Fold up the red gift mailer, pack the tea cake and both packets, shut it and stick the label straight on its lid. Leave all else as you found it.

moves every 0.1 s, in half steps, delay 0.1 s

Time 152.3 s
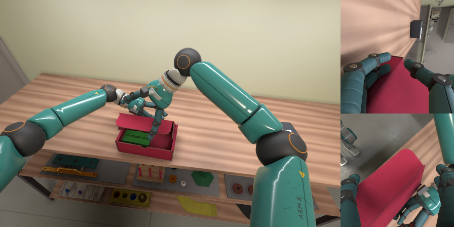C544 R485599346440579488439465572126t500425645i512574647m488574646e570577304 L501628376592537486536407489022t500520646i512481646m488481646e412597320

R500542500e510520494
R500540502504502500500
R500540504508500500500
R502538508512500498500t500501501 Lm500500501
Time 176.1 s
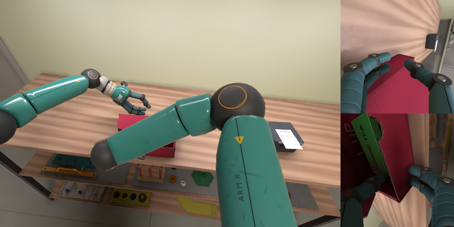C544 R472634342498578563476561424040t500471646i512528647m488529647e537550307 L484624384583556500556418491023t500520646i512481646m488480647e400587319

R492472452504510502500 L556516490496502474500
R494480436504510504500 L542512492496502480500
R498488432504512506500t500498500i500503500m500502500 L526508496498502486500
R500488438498520510500t500489500i500511500m500510500 L512502498
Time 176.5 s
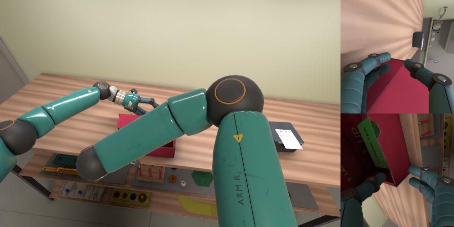C544 R470628334500576565470562428040t500471646i512528647m488528647e533546306 L496627383592540497540408493023t500520646i512481646m488480647e407596319

R498486446488526516500t500481500i500519500m500519500
R498480456482532524500t500476500i500525500m500525500
R498476464478536528500t500479500i500521500m500521500e524490496
R496470472474536530500
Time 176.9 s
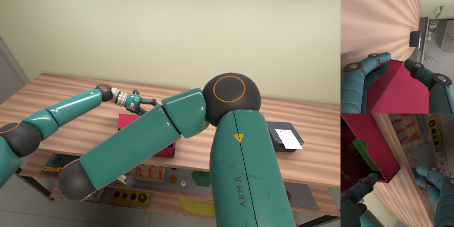C544 R470625322503580560450553432074t500454646i512545647m488545647e532545305 L497627382593537496537407493023t500520646i512481646m488480647e409598319

R494464478474536532500t500494499
R500458488476538530500
R504454500476538530500
R510450512476536530500
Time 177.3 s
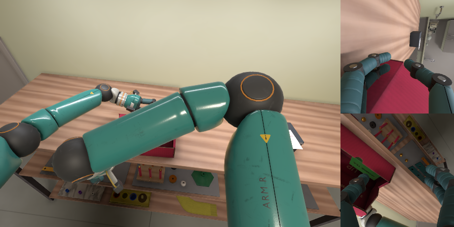C544 R469617316498590544423527442099t500441645i512557647m488557647e540543304 L497627382593537496537407493023t500520646i512481646m488480647e408598319

R514446520476536530500
R518448526476536530500
R520448530476538532500e560504484
R524450532476538532500e558504482
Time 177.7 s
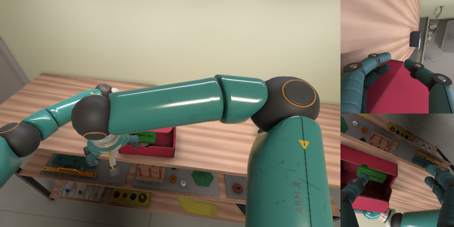C544 R472606320487595529407498463099t500441645i512557647m488557647e553544302 L497627382593537496537407493023t500520646i512481646m488480647e408598319

R526452536476536530500e552506482
R528458542476536530500
R530464548476538530500
R532474554476538530500
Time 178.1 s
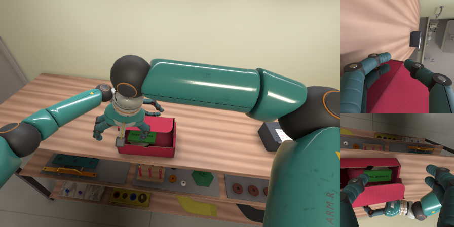C544 R476596327471594517404472493099t500441645i512557647m488557647e565546299 L497628382593537496537407493023t500520646i512481646m488480647e409598319

R532482556476536530500
R532492558476536530500
R532500558476536530500
R530504552478534528500
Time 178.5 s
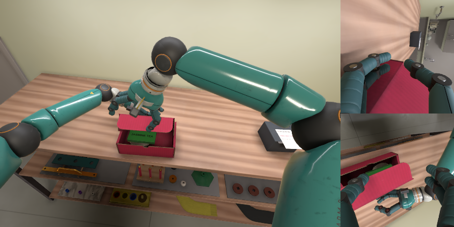C544 R483591339455589510415454526099t500441645i512557647m488557647e573552297 L497627382593537496537407493023t500520646i512481646m488480647e408598319

R524504542484528522500e518516494
R514502526490516514500
hold
hold
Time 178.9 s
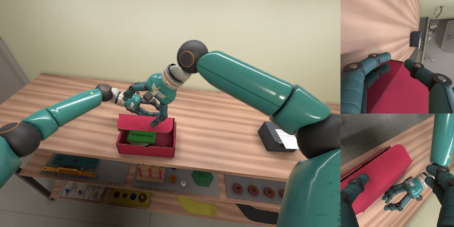C544 R487592348443581509431446548099t500441645i512557647m488557647e578556296 L497627382593537496537407493023t500520646i512481646m488480647e408598319

hold
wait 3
L502500500
hold
hold
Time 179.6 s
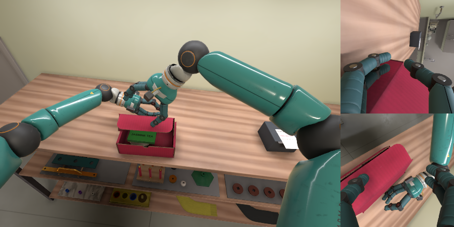C544 R487592348442581509431446548099t500441645i512557647m488557647e578557296 L497628382593537496537407493023t500520646i512481646m488480647e409598319

hold
R500508500504502498500 L502500492
R500520500508504496500 L504500484
R498532494508504492500 L504500482500502500500
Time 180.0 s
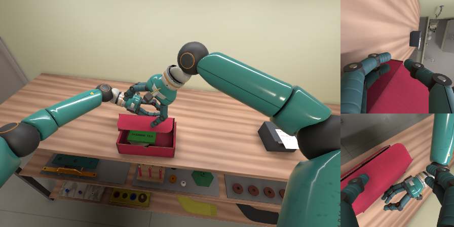C544 R487593348443582511431445548099t500441645i512557647m488557647e578557296 L498627381593537496537407493023t500520646i512481646m488480647e408598319

R496540488504502490500 L504498486
R494548488502502486500 L502500490
R494554494500504482500
R492552500500504480500 L500500500
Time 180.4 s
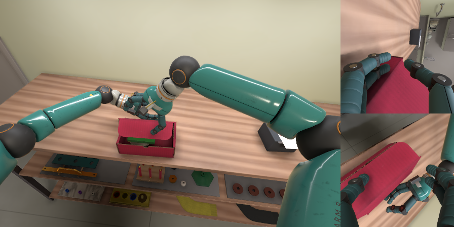C544 R487602346451586515427450548099t500441645i512557647m488557647e578557296 L499627379593537495537407492023t500520646i512481646m488480647e405598319

R494550506498502480500e466496520
R494544512498502480500
R496536514500502480500t500499501
R494530512500502480500
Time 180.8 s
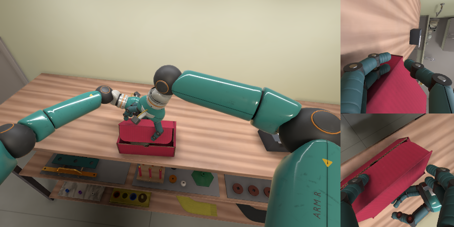C544 R486612347465593515422463550100t500441645i512557647m488557647e571557300 L499627379593537495537407492023t500520646i512481646m488480647e405598319

R496530508500502484500 Lm500501499
R498526502500502488500
R498524496500500492500
R498522492500500496500t500502500 L500500498m500501500
